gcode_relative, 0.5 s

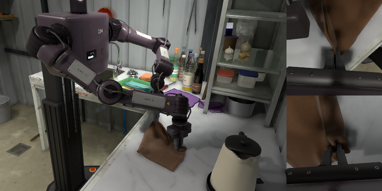R 557 55 20, 8 -1 -100, 53 85 3, 12. L 404 134 82, 6 -3 -100, -79 -62 -3, 3. Camera 753 -802 676, -38 83 -42, 90 44 5

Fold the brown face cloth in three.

T1 G91 G1 X0.7 Y1.6 Z0.0 A0.0 B0.0 C0.0 S9.2
T2 G91 G1 X0.0 Y0.0 Z0.0 A0.0 B0.0 C0.0 S0.1
